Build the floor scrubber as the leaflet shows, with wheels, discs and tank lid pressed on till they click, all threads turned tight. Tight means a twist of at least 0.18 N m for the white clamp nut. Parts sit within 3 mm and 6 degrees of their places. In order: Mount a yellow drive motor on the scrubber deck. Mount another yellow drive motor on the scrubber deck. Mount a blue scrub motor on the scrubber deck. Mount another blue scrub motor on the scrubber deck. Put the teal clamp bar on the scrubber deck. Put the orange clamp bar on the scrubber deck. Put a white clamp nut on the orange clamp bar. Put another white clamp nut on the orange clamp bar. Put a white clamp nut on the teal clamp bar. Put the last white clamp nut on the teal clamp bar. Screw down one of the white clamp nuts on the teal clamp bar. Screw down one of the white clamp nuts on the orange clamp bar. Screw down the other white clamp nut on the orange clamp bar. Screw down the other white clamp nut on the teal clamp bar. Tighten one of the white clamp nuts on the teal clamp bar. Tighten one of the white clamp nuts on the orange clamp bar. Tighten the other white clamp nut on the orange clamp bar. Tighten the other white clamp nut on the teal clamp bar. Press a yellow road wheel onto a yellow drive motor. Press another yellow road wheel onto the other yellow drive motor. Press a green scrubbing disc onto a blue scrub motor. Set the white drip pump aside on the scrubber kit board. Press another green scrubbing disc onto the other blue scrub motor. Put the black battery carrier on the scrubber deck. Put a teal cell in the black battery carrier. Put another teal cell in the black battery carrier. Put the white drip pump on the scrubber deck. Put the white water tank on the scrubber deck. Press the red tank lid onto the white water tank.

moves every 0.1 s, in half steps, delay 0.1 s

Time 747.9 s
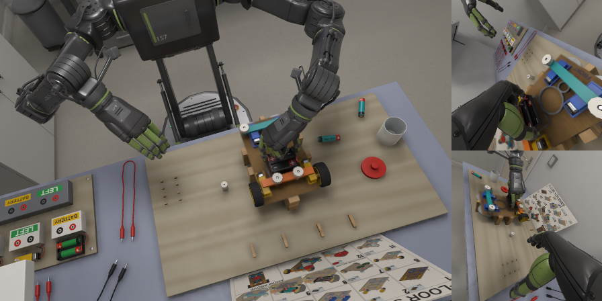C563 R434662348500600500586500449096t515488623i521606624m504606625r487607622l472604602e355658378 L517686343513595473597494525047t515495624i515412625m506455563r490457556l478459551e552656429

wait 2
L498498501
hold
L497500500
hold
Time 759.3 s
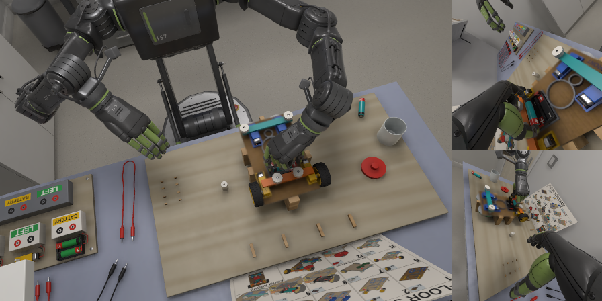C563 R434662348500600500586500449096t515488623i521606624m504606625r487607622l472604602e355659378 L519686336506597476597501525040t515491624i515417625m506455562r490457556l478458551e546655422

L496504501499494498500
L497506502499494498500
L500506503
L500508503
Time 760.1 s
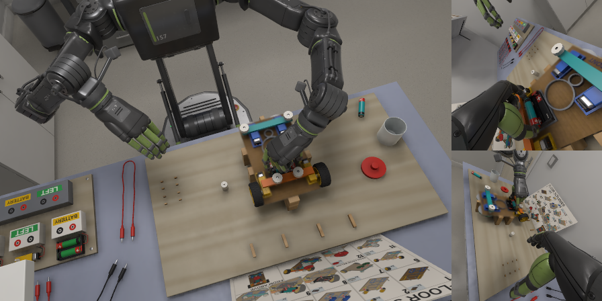C563 R434662348500600500586500449096t515488623i521606624m504606625r487607622l472604602e355658378 L519689336507597476596500528040t515491624i515417625m506455562r490457556l478458551e547657423

hold
L498496501
hold
hold
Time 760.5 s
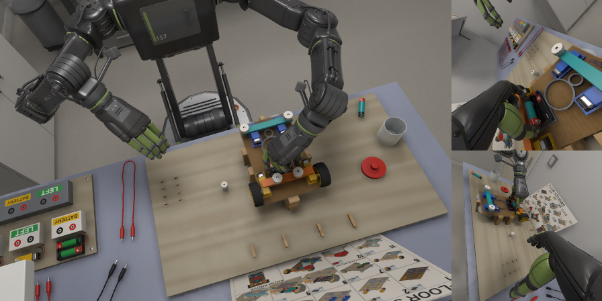C563 R434662348500600500586500449096t515488623i521606624m504606625r487607622l472604602e355659378 L519688336507597476596500528040t515491624i515417625m506455562r490457556l478458551e547657423

L500496503t501485499i501515499
Lt500494500i500506500
L500496503t500501500i500499500
L500492503t500503500i500497500
L500478503t500505500i500495500
L498464501t500506500i500494500m500501505r500502503l500501501
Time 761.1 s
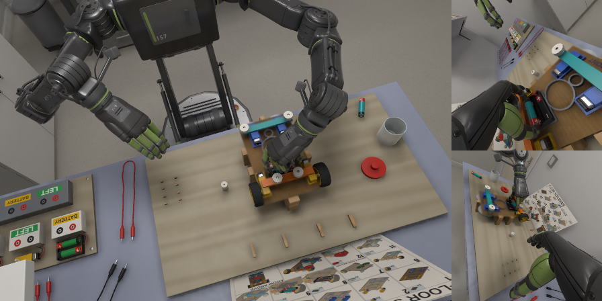C563 R434662348500600500586500449096t515488623i521606624m504606625r487607622l472604602e355659378 L519688336507597476596500528043t515493624i515414625m506455562r490457556l478458551e547657423

L498472501t500503500i500496500m500501506r500502506l501502505
Lm500500506r500501505l500502504
Lm500500506r500500503l501502506
Lm500501505r500500502
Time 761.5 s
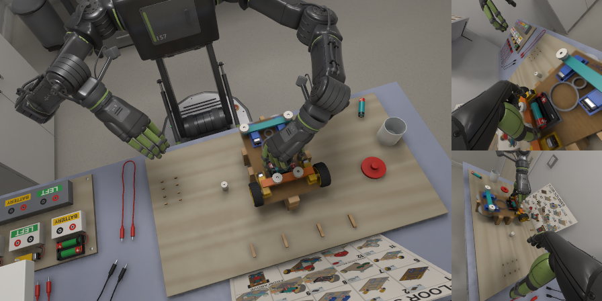C563 R434662348500600500586500449096t515488623i521606624m504606625r487607622l472604602e355658378 L519683336507597476596500528050t515498624i515409626m506456568r490459561l478460554e546654422

Lt500494500i500505500m500501504r500501505l501500504
L500500503502500503500t500488500i500511500
L501502502506502505500t500488500i500511500l500500501
L501502502506502505500t500499500i500501500
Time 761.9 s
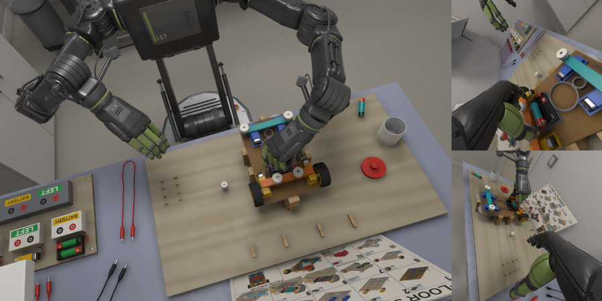C563 R434662348500600500586500449096t515488623i521606624m504606625r487607622l472604602e355659378 L519683336506597477596500528041t515492624i515415626m506457574r490460566l479461559e546655422

L501500502505502504500t500495500i500505500m500500499r500499499l500500499
L502500503505502504500t500498500m500500501r500499500l501500500
L501500502505504504500t500497500m500500501
L501500502505504504500t500498500i500503500
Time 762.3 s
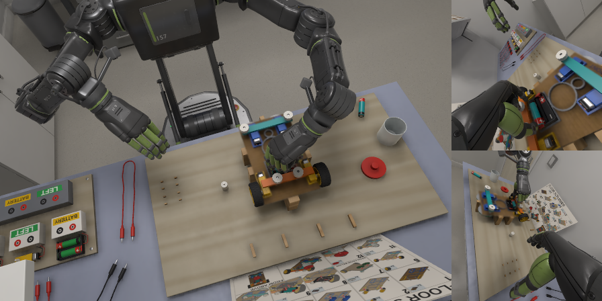C563 R434662348500600500586500449096t515488623i521606624m504606625r487607622l472604602e355659378 L519684336503598481596503527030t515485624i515422626m506457574r490460566l479461559e544655420

L501500502505502504500t501490499i501510499m500500498r500500498l500500499
L500504503t500497500i500503500m500500499r500501500l499500500
L498508501t500501500i499497500m499500500
L500510503i499494500m500500501r500500501l500500501
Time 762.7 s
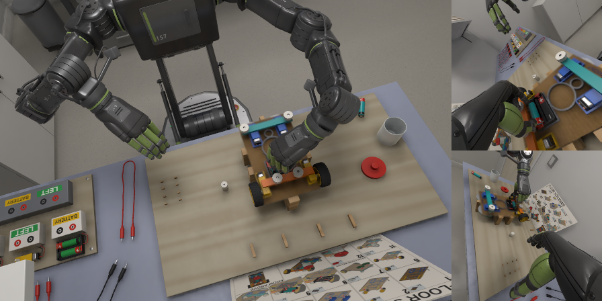C563 R434662348500600500586500449096t515488623i521606624m504606625r487607622l472604602e355658378 L519685336500599485597504525020t515479624i516430625m506457573r490460565l479461559e542654418

L500514503
L502522503t500503500
L502528503
L501530502t500503500
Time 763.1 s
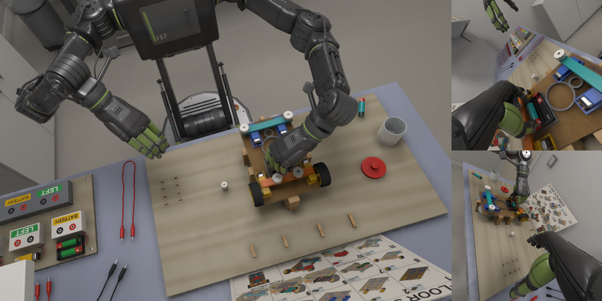C563 R434662348500600500586500449096t515488623i521606624m504606625r487607622l472604602e355658378 L519687336500599484597504525026t515481624i515424625m506457574r490460566l478461560e542656418

L501534502t500503501
L503534500
L504534499
hold
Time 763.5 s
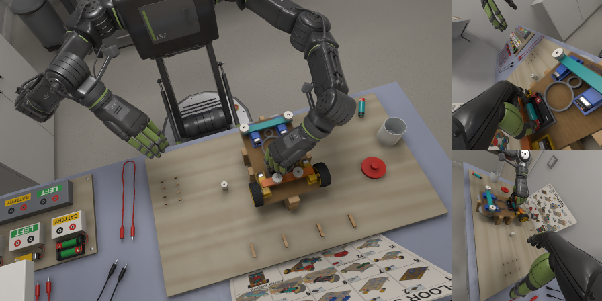C563 R434661349500600500586500449096t515488623i521606624m504606625r487607622l472604602e355659378 L519688336501599483597504525027t514482624i515424625m506457574r490460566l478461560e542657419

Li501500501
Lt502503502
hold
L506532498
L506516498t503503501
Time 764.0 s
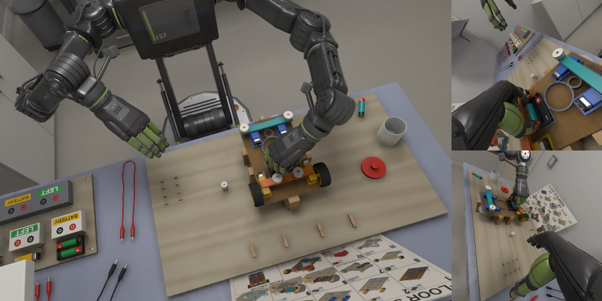C563 R434661349500600500586500449096t515488623i521606624m504606625r487607622l472604602e355659378 L518688336501599483597503525027t514482625i515424626m506457574r490460566l478461560e542657419

L506498498i500499500
L504478499
L504460502
L499448506t499499499
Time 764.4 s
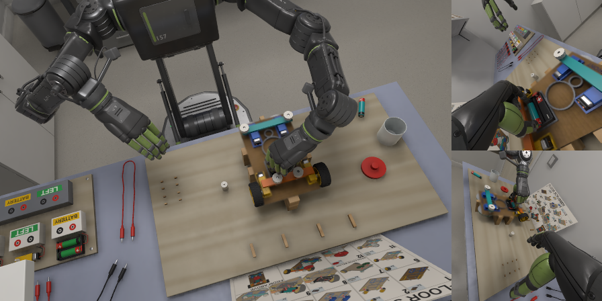C563 R434662348500600500586500449096t515488623i521606624m504606625r487607622l472604602e355659378 L519687335501599485597503525029t517484625i516424626m506457574r490460566l478461560e541655418

L497450507e491468491
L498468504
Lt499499500
hold
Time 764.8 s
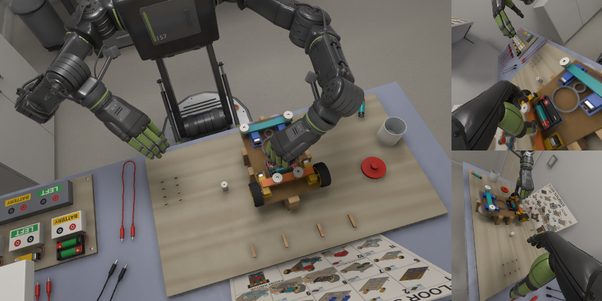C563 R434661348500600500586500449096t515488623i521606624m504606625r487607622l472604602e355658378 L519678336500599484597504525028t516483625i516423626m506457574r490460566l478461560e540650417

hold
L500524503
L498546504
L500542503
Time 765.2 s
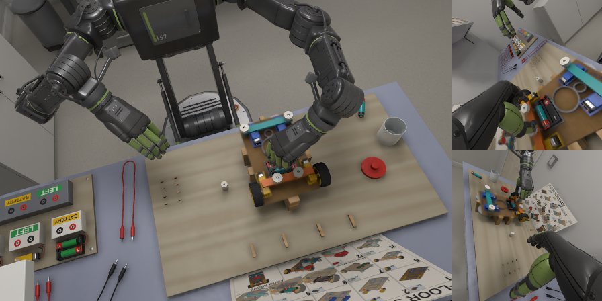C563 R434662348500600500586500449096t515488623i521606624m504606625r487607622l472604602e355658378 L519680336500599485597504525027t515483625i516423626m506457574r490460566l478461560e541651417

L500520503
L500512503
L500514503
L500520503
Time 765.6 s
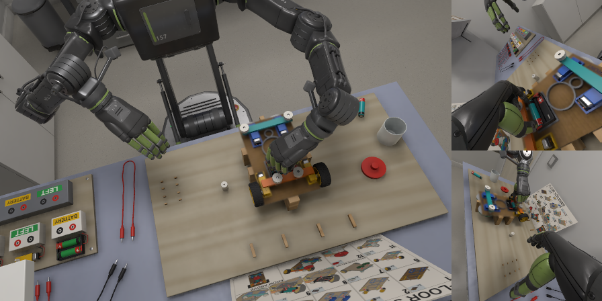C563 R434662348500600500586500449096t515488623i521606624m504606625r487607622l472604602e355659378 L519686336500599485597504525027t515483625i516423626m506457574r490460566l478461560e542655418

L500524503
L500530503
L500538503i500501499
Lt502499500
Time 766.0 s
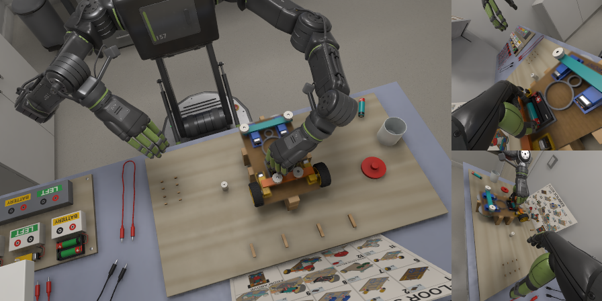C563 R434661349500600500586500449096t515488623i521606624m504606625r487607622l472604602e355658378 L519688336500599483597504525028t514483624i515423626m506457574r490460566l478461560e542657419

L503538498
Li500502500
Lt503492500i500507500m500500499r500500498l501500499
Lm500500497r500500497l501500497
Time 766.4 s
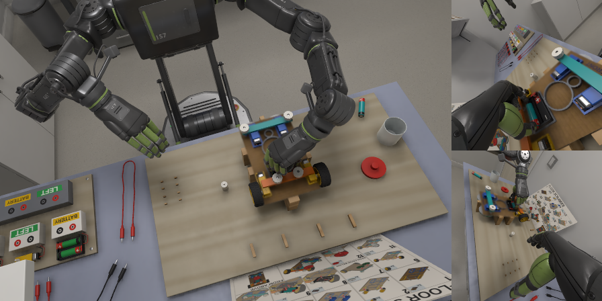C563 R434661349500600500586500449096t515488623i521606624m504606625r487607622l472604602e355659378 L519689336501599483597503525029t513484624i515423625m506457574r490460566l478461560e542657419

Lr500500497
L504532499i501507499m500500497r500500498
L504514499m500500498r500499498l500499498
L505492497m500500498
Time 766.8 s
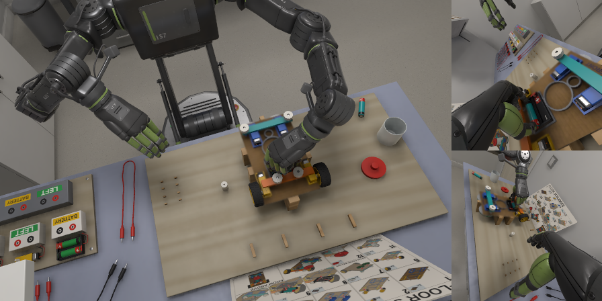C563 R434661349500600500586500449096t515488623i521606624m504606625r487607622l472604602e355659378 L519689336501599483597503525029t512484624i515423625m507457570r490460563l479461557e542657419

L503472498
L500456503t501493499i500506499r500499499
L497446507t500505500i499494501m500500505r500500502l500500502
L497452507500500500500e491470494
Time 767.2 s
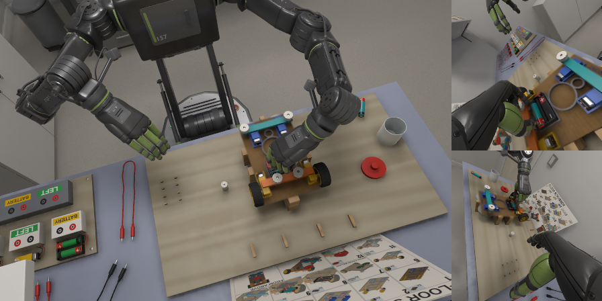C563 R434662348500600500586500449096t515488623i521606624m504606625r487607622l472604602e355659378 L519683335500599485597504525017t515476624i516431624m507457569r490459561l479460556e541654418

L500472503e491476494
Lr500500502l500500502
hold
Lr500500502
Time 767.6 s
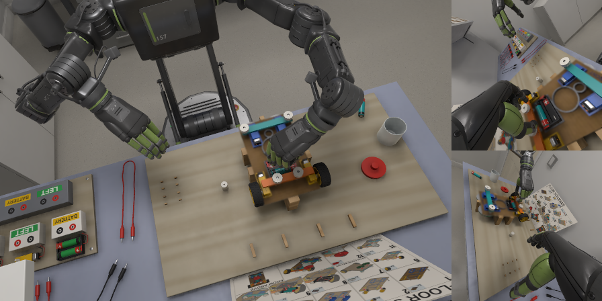C563 R434662348500600500586500449096t515488623i521606624m504606625r487607622l472604602e355659378 L519678336500599485597504525027t515483624i515424625m507457574r490459564l479460558e540650417

Lr500501501l500501501
hold
L498496504
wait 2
L523506523503490500500t500502500i500498500
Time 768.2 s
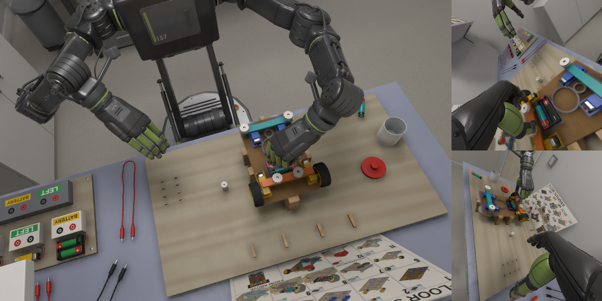C563 R434662348500600500586500449096t515488623i521606624m504606625r487607622l472604602e355659378 L519678336500599485597504525028t515483624i515424625m507457574r490460566l478461560e540650417

L551514545506478505500t500514500i500486500
L578524565509468509500t500517500i500483500
L587526575510462510500
L590528576512460511500e563520590
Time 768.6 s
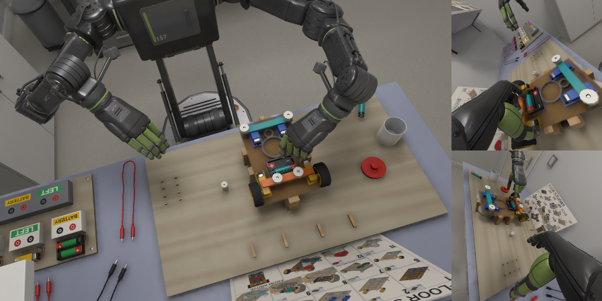C563 R434662348500600500586500449096t515488623i521606624m504606625r487607622l472604602e355659378 L531682346499599490591506542049t515497624i515409626m507457574r490460566l478461560e551654427

L590530576512460511500e553514590
L589530577512460511500
L589528577511460509500
L591528578511458509500
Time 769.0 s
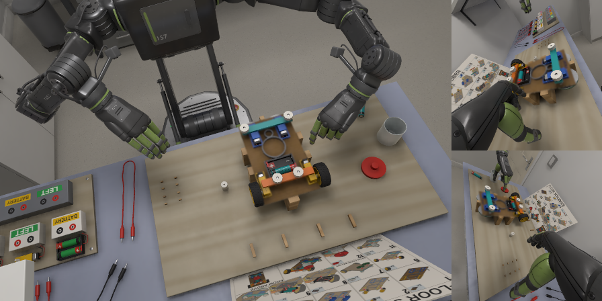C563 R434662348500600500586500449096t515488623i521606624m504606625r487607622l472604602e355659378 L551689362492600497573507568054t515500624i515406625m507457574r490460566l478461560e564658447

L591528578512460511500
L590530576512460511500
L590530576511460509500
L587528575511460509500
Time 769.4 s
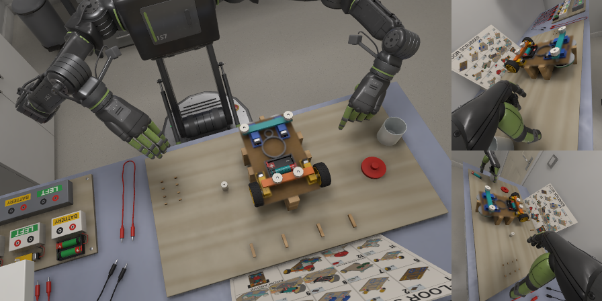C563 R435662348500600500586500449096t515488623i521606624m504606625r487607622l472604602e355659378 L571696379484599503548505587054t515500624i515406625m507457574r490460566l478461560e569660465

L582528572511464509500e504494551
L566530559509470506500e504494534
L545528539505480504500e500498524
L522518521504490502500
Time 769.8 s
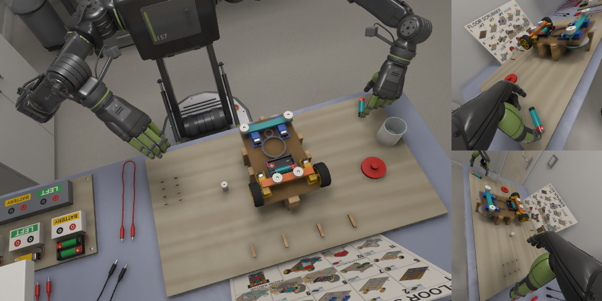C563 R435661348500600500586500449096t515488623i521606624m504606625r487607622l472604602e355659378 L588703392477597505525501597054t515500624i515406625m507457574r490460566l478461560e570660476

hold
hold
hold
hold
